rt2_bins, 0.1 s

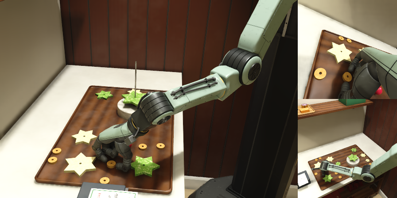R 677 -186 3, 9 2 -100, 21 -98 0, 20, tips 22 29 128, 23 84 130, 8 52 90, -13 48 79. Base. Camera 1125 385 624, -64 -61 -47, -70 71 4

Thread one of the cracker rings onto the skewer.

0 128 128 128 128 128 128 215 128 130 128 128 126 128 128 128 128 128 128 128 128 128 128
